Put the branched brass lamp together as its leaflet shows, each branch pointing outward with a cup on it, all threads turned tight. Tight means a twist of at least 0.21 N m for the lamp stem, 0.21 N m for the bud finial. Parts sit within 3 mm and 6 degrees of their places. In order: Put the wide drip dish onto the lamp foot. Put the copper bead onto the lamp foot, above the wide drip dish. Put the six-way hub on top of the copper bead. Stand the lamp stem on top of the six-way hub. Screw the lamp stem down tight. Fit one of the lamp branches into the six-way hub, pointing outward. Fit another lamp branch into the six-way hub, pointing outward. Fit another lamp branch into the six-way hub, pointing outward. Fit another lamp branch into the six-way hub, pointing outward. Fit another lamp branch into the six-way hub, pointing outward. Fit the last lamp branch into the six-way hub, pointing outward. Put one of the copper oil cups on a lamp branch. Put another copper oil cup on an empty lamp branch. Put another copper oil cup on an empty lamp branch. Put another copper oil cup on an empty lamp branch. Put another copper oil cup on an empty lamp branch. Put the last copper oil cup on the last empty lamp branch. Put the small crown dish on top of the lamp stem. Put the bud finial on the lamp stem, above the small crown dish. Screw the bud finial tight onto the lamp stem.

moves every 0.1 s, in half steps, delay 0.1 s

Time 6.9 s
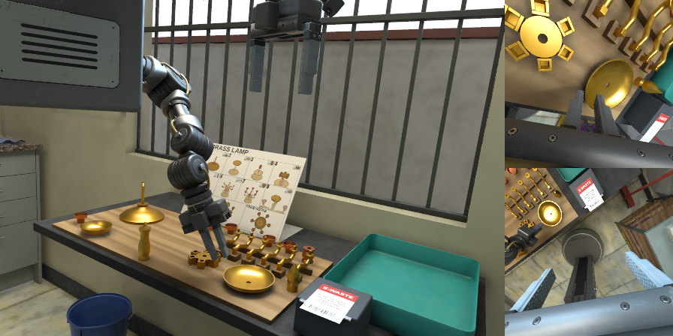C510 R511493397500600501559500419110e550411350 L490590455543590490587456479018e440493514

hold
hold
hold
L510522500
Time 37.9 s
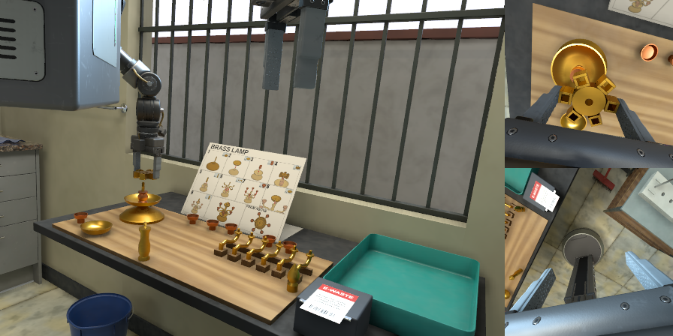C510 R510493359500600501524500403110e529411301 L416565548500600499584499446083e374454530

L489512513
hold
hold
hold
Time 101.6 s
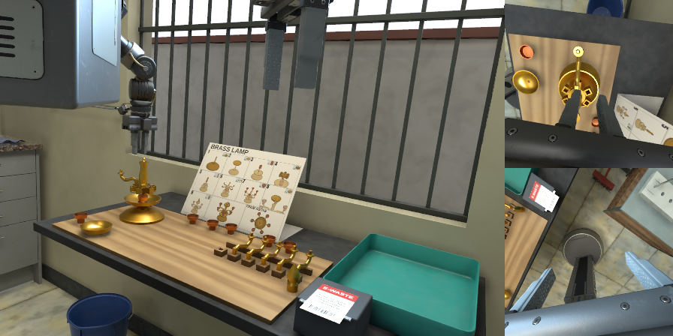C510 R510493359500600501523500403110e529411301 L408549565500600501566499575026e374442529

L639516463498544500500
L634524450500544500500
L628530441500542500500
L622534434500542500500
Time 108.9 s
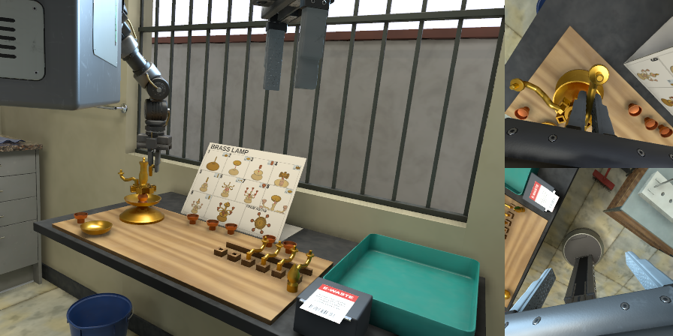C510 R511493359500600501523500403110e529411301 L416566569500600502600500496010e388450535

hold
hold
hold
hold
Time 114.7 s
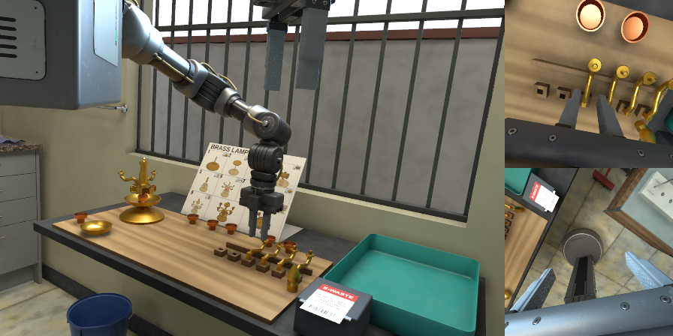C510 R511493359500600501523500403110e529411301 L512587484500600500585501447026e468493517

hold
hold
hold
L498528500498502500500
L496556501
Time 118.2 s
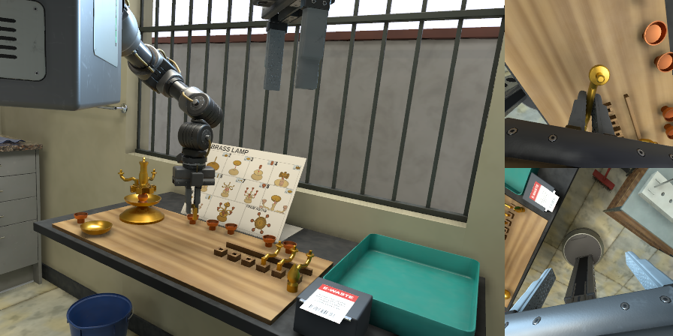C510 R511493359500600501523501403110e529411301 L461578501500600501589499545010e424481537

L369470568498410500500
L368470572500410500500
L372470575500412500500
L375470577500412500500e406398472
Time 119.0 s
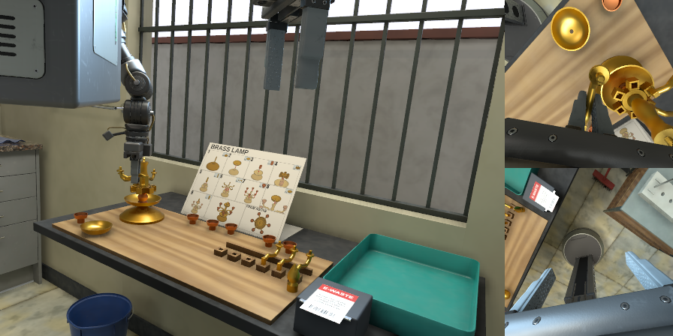C510 R511493359500600501523501403110e529411301 L411567531499600500486500599010e382444532

L435496560500446500500
L455506544500466502500
L474514529500484502500
L489514515
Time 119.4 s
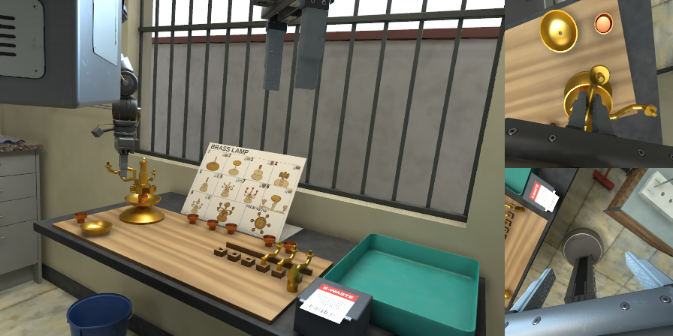C510 R511493359500600501523500403110e529411301 L399566542499600500454500589010e378439530

hold
L500500500502500500500
hold
hold
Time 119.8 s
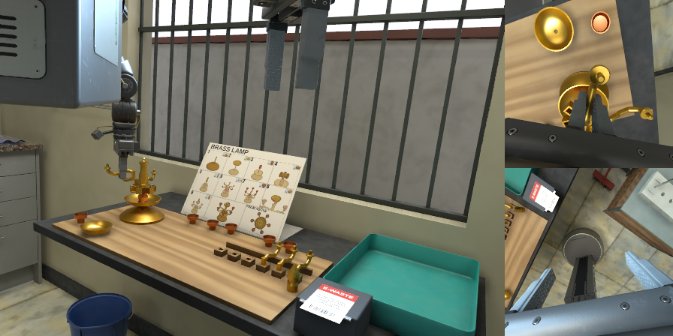C510 R511493359500600501523500403110e529411301 L398568544499600500453499588010e378440530

L500516500
L499532504498500500500
L499540504
L500538502
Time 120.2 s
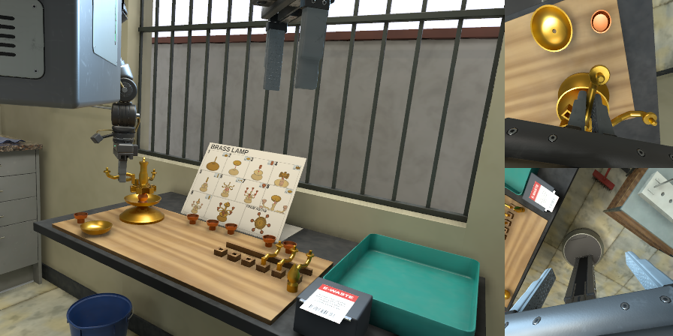C510 R511493359500600501523501403110e529411301 L398572544499600500453500588010e380443531

L500530498
L500518498
L500508498
hold
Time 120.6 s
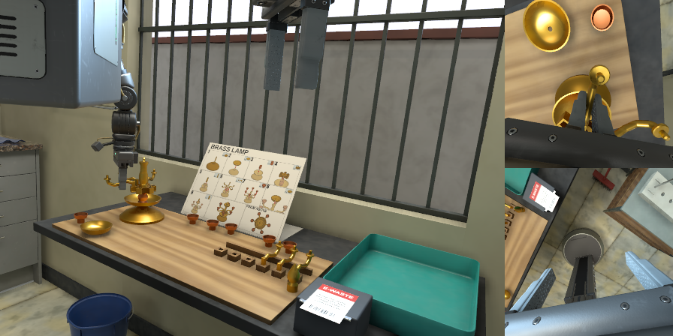C510 R511493359500600501523500403110e529411301 L398577544499600500453500588010e383447533

hold
hold
L500500500500500500516
hold
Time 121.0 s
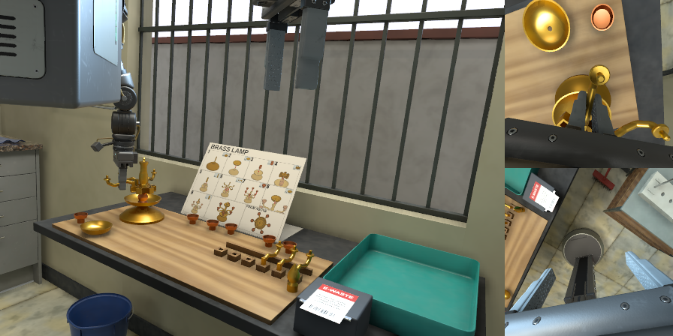C510 R511493359500600501523500403110e529411301 L398577544499600500453500588010e383448533

hold
hold
L500498500
L500480498
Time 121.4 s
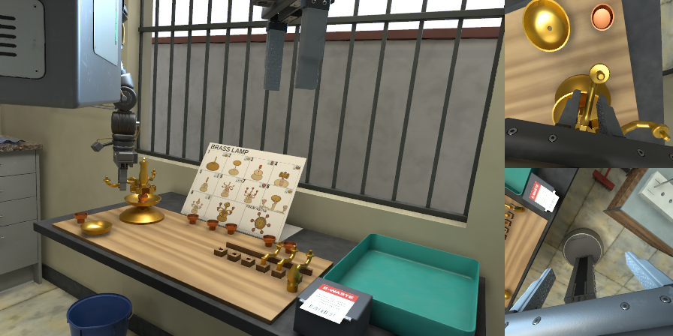C510 R511493359500600501523500403110e529411301 L398577544499600500453499588026e383448533

L500458498
L500436500
L503428497500502500500e465452474
L519444479498510500500
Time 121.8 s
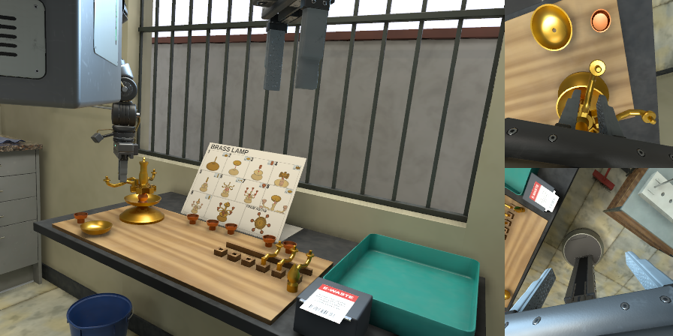C510 R511493359500600500523500403110e529411301 L398568544499600500453499588026e380442531

L541472457498520500500
L570498435500538500500
L594512421500554500500
L611520415500568500500
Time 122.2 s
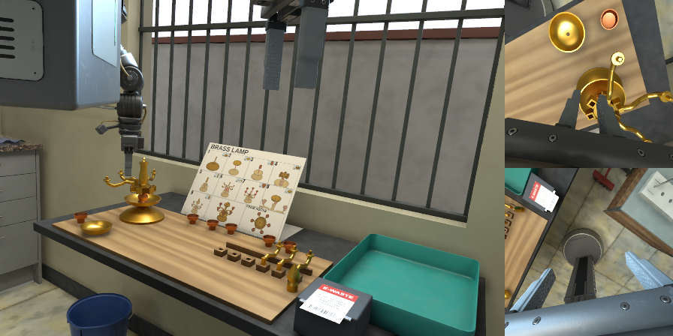C510 R510493359500600501523500403110e529411301 L408563534499600500470499595026e378438529

L617522415500576500500
L619522416500580500500
L620522420500580500500
L623522424500578500500
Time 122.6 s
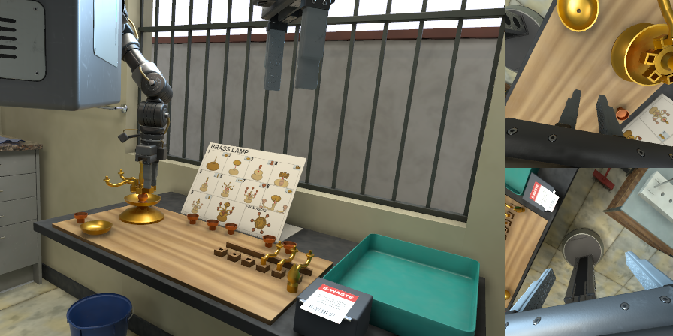C510 R511493359500600501523500403110e529411301 L431568517499600501523499597026e390451536

L629524424500580500500
L630524428498580500500e632604502
L631522432500580500500
L632520436500580500500
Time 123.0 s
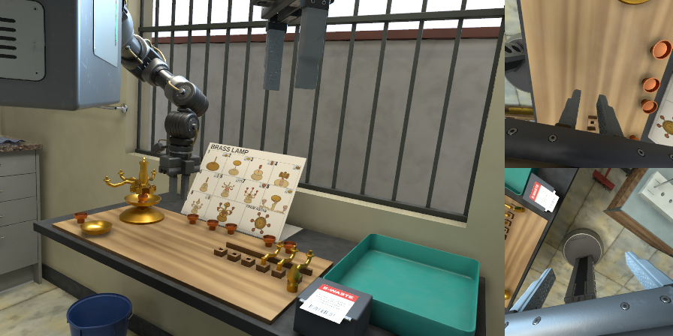C510 R511493359500600500523500403110e529411301 L456572503500600500571500571026e412473539

L630522434500578500500e646562465
L631522438500578500500e649532461
L632522444500578500500e646516451
L635522448500580500500e634516444
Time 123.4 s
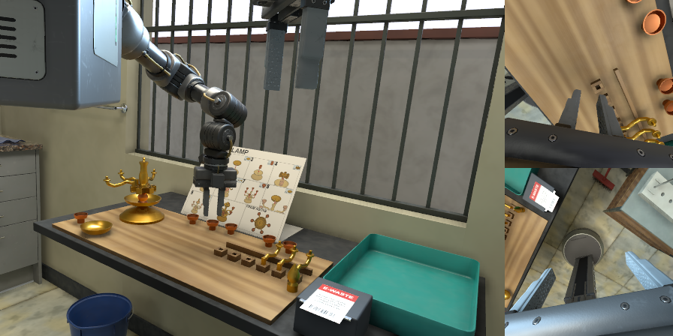C510 R511493359500600501523500403110e529411301 L483577490500600500597500523026e442485533

L632522452500580500500e620518437
L622522459500576498500e602514437
L606522469500568498500
L588524480500556498500
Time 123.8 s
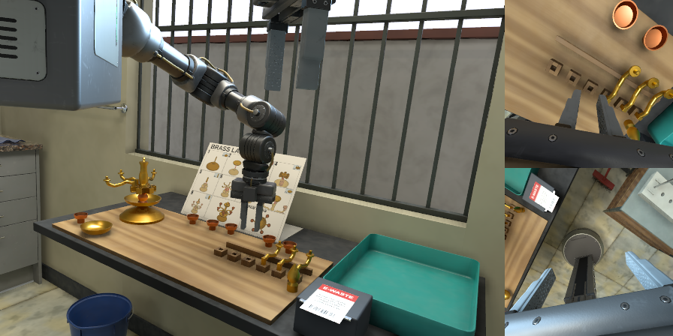C510 R511493359500600501523500403110e529411301 L509581481499600500595500469026e466488521

L567524487500540498500
L542524496500522500500
L522524499
L506516500
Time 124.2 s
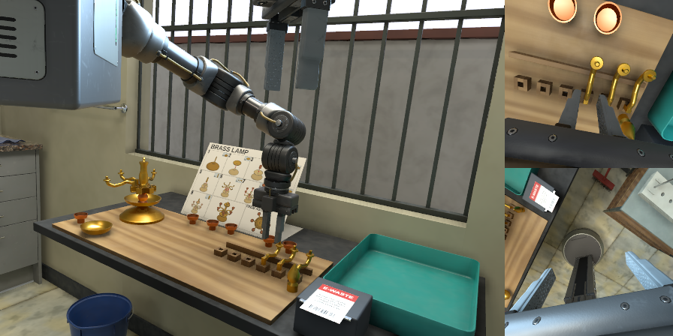C510 R511493359500600501523500403110e529411301 L521586478499600500585501447026e477490511

L500506500501500498500
hold
hold
hold
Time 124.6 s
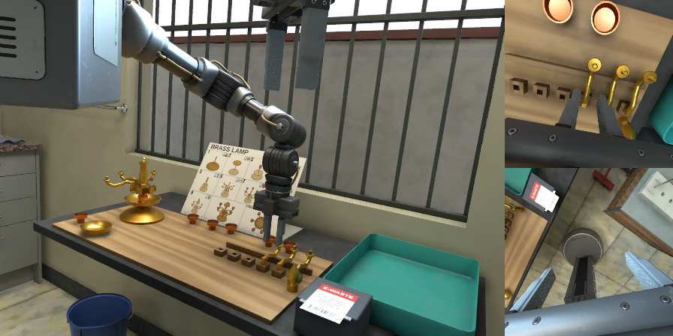C510 R511493359500600501523500403110e529411301 L521588478500600500584500446026e478491510

L500528500
L499554502500498500500
L497564503
L500550502
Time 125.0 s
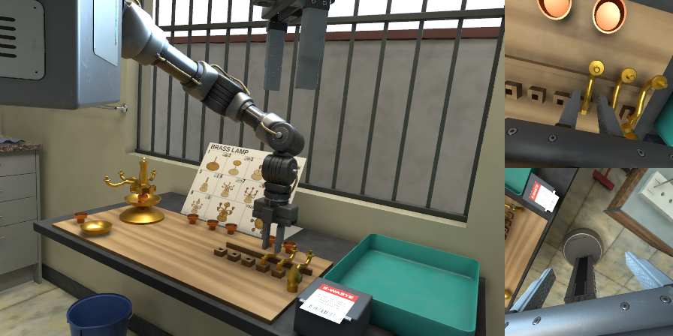C510 R511493359500600501523501403110e529411301 L521594478500600500585500447026e478494509

L500538498
L500524500
hold
hold
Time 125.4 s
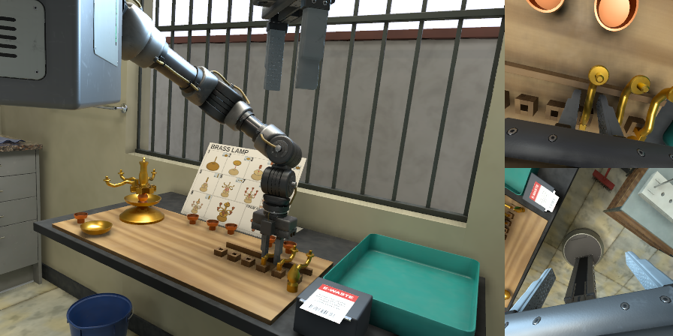C510 R511493359500600501523500403110e529411301 L521601479500600500585500447026e478499506

hold
L500500500
hold
L500500498500500500474
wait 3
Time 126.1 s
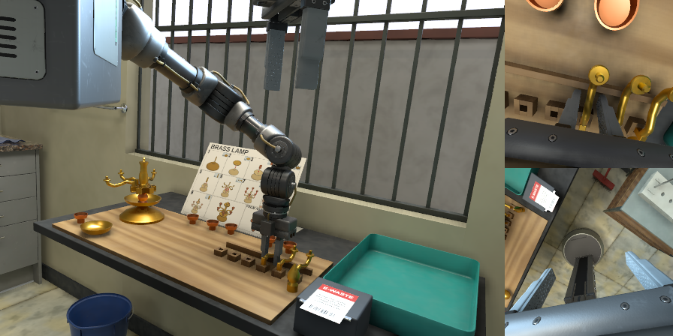C510 R511493359500600501523500403110e529411301 L521601478500600500585500447021e478499506

hold
hold
L500490500
L500474500
L500456502
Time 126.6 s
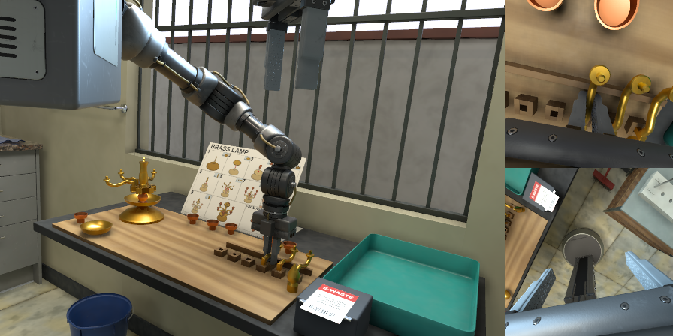C510 R511493359500600501523500403110e529411301 L521601478500600500585500447010e478499506

L498442500
L490440509
L473450523500504500500
L448462546500508500500
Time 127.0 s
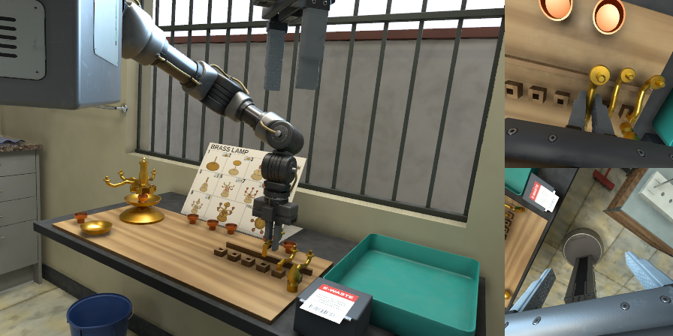C510 R511493359500600501523500403110e529411301 L521591479500600500585500447010e477493510

L422468567498510500500
L404470584498512500500e408460577
L395472590500516500500
L393472591500518500500
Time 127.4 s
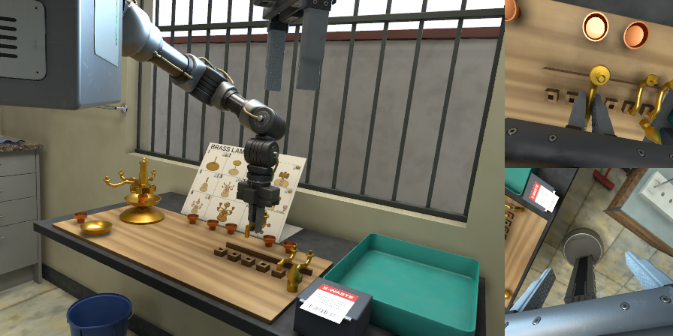C510 R511493359500600501523501403110e529411301 L507584491501600500581500442010e463487523

L395472590500518500500
L393472593500518502500
L393472593500518502500
L391472593500518500500
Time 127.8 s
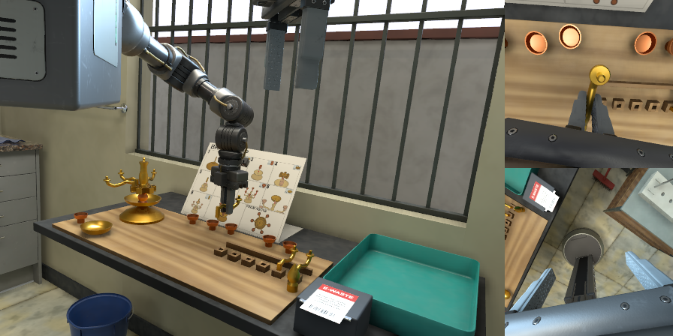C510 R511493359500600501523501403110e529411301 L486578510501600500573500432010e439478535

L391470593500518500500
L389470594500518500500
L395470590500518500500
L395470592502518500500
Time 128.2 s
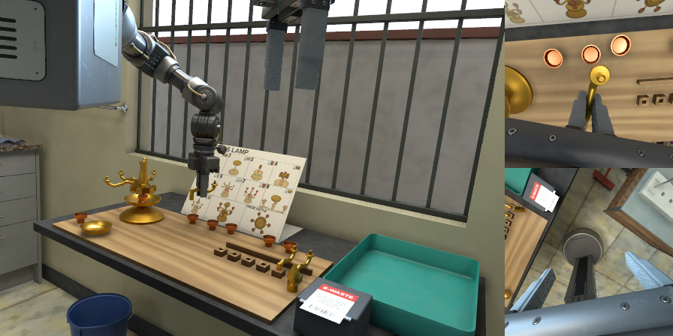C510 R511493359500600501523500403110e529411301 L464572529501600500564500423010e415468540

L395472590502518500500
L402476584502516500500
L410480578500516500500
L426486566500514500500
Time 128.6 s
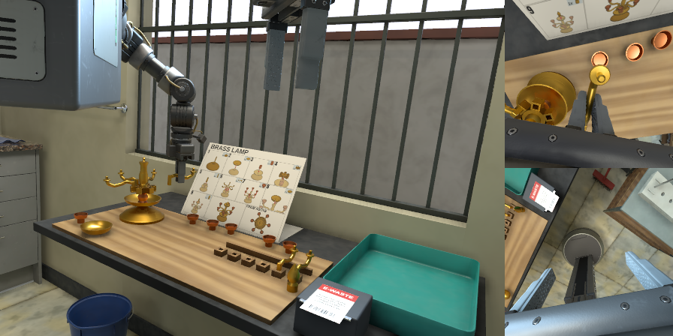C510 R511493359500600501523501403110e529411301 L443567547501600501554500416010e395459538

L437494555500512500500
L456504538
L474514521
L488514509
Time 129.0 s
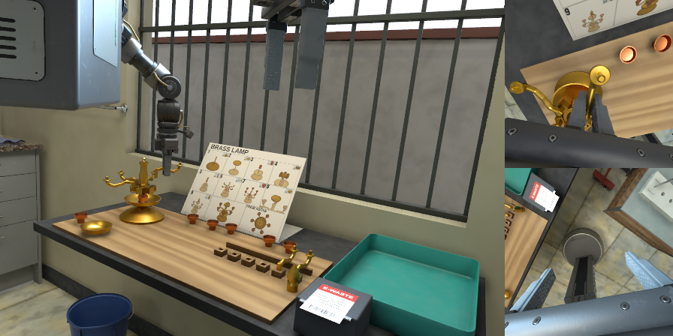C510 R511493359500600501523500403110e529411301 L430566558501600500547500412010e389455536

L497508503
hold
hold
hold
